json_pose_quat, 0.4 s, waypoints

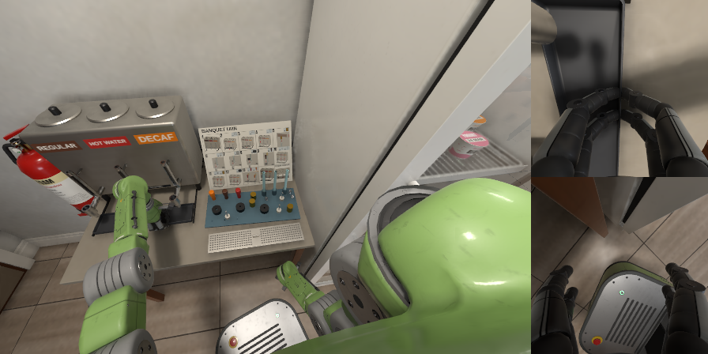R 224 -234 443, -3 -15 -99, -89 -45 9, 126, tips 18 -74 147, 18 74 147, -18 74 147, -18 -74 147. L 619 207 778, 0 0 -100, -96 29 0, 0, tips 18 7 146, 18 -6 145, -18 -6 145, -18 7 146. Base. Head -26 50. Camera 101 -33 1528, 58 -28 -77, -43 -90 0
{"right": {"position": [0.224, -0.234, 0.443], "rotation": [0.071, 0.851, -0.520, 0.027], "gripper": 0.126, "thumb": [0.018, -0.074, 0.147], "index": [0.018, 0.074, 0.147], "middle": [-0.018, 0.074, 0.147], "ring": [-0.018, -0.074, 0.147]}, "left": {"position": [0.619, 0.207, 0.778], "rotation": [0.000, -0.596, 0.803, -0.001], "gripper": 0.000, "thumb": [0.018, 0.007, 0.146], "index": [0.018, -0.006, 0.145], "middle": [-0.018, -0.006, 0.145], "ring": [-0.018, 0.007, 0.146]}, "base": [0.000, 0.000, 0.000], "head": [-0.446, 0.875]}

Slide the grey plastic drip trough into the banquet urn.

{"right": {"position": [0.225, -0.234, 0.443]}, "left": {"position": [0.622, 0.206, 0.777], "gripper": 0.003, "thumb": [0.018, 0.010, 0.146], "index": [0.018, -0.008, 0.146], "middle": [-0.018, -0.008, 0.146], "ring": [-0.018, 0.010, 0.146]}}
